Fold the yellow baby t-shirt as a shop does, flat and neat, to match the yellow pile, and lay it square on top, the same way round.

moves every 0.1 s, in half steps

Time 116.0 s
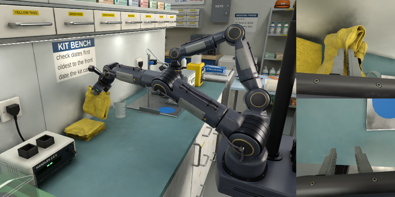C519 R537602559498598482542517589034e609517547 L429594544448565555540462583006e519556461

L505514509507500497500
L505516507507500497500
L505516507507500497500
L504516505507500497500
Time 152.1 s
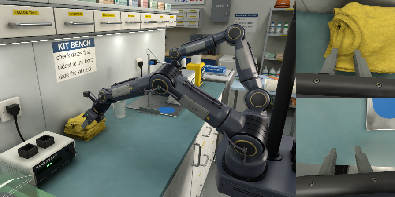C519 R537602559498598482542517589034e609517547 L423623506442577528543500590030e517549447

L502472499
L501470497
L503470497
L499472492
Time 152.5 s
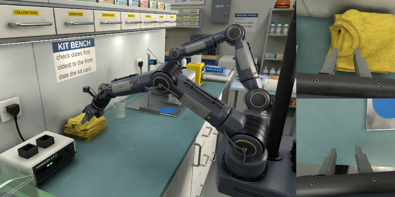C519 R537602559498598482542517589034e609517547 L423618506442577528543500590030e518547446

L496470484499500498500
L492470473
L489472470499500498500
L487474464
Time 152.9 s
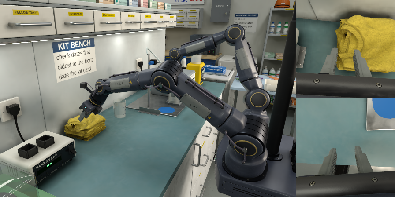C519 R537602559498598482542517589034e609517547 L421612502443577527543500590030e518545443

L485474459499500498500
L484474457
L485480461499500498500
L487482464
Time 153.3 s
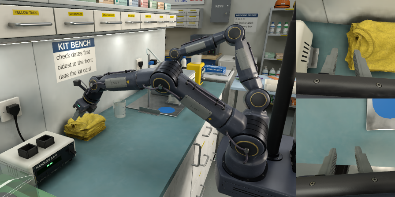C519 R537602559498598482542517589034e609517547 L418607493444578527543500590030e517545438

L489484470
L496490482
hold
hold
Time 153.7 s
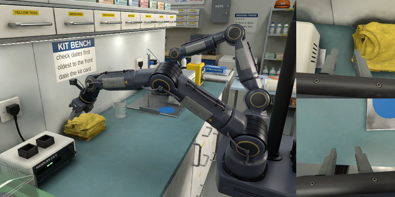C519 R537602559498598482542517589034e609517547 L416605489444578527543500590030e516545436

hold
L502500516502500499503
L503502535504500499506
L504506550506500498500
L503506554506500500510
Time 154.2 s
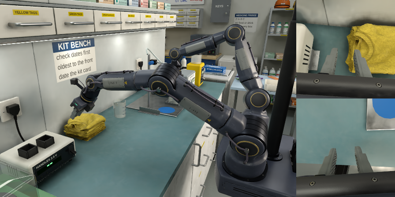C519 R537602559498598482542517589034e609517547 L416606495445578529543497590036e516548439

L504508556508500499500
L503512554508500499504
L502516551508500499500
L501518547508500499504
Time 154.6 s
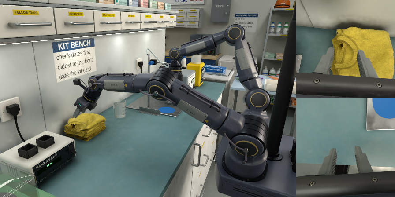C519 R537602559498598482542517589034e609517547 L416609507446577533543492590044e514553446

L500520539510500498500
L499520532510500498500
L498522522
L499524515504500499500
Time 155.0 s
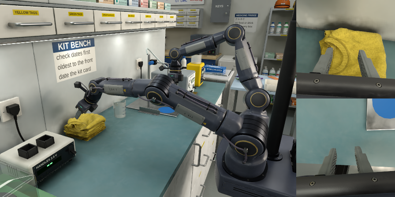C519 R537602559498598482542517589034e609517547 L415614514447576537543486589048e513560450

L500526511
L498526507
L500524504
L500520500
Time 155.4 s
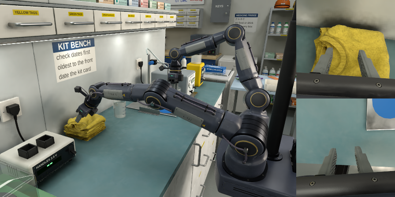C519 R537602559498598482542517589034e609517547 L415619516447576538543485589048e511564452

L499518498503500501500
L501520497
L501520497
L503518497
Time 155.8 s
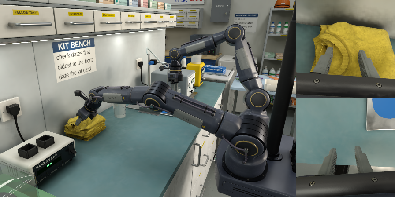C519 R537602559498598482542517589034e609517547 L414624516447575539543484589048e511566451

L503514497
L501512497
L501510497
L501508497
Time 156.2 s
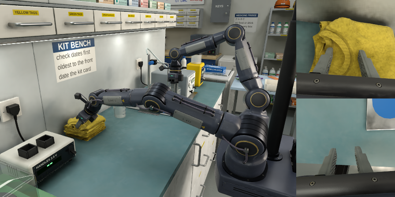C519 R537602559498598482542517589034e609517547 L414627516447575539543484589048e510567451

hold
hold
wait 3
L503500497
L503502497
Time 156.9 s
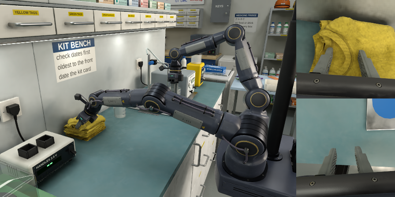C519 R537602559498598482542517589034e609517547 L414628516447575539543484589048e510568451

L500502496
L500502494
L499500492
L499500492
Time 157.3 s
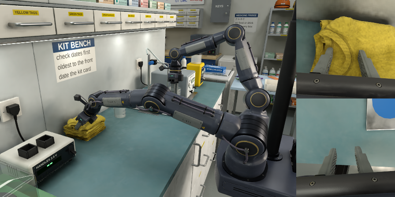C519 R537602559498598482542517589034e609517547 L414628515447575539543484589048e510568451

L499500492
L499500492
L500498494
L500498494
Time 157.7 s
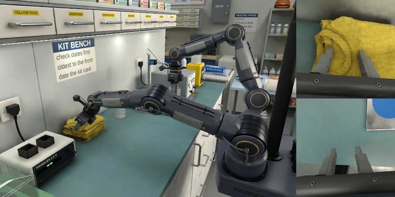C519 R537602559498598482542517589034e609517547 L413629514447575539543484589048e510568450

L500500494
hold
L501498497
hold
hold
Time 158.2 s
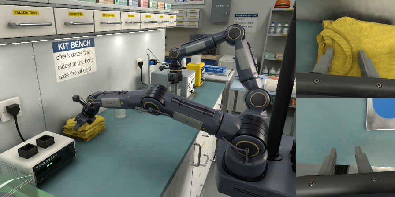C519 R537602559498598482542517589034e609517547 L413629513447575539543484589048e509568449

hold
L503492497
L503484497
L504478499498500501500
L504476499
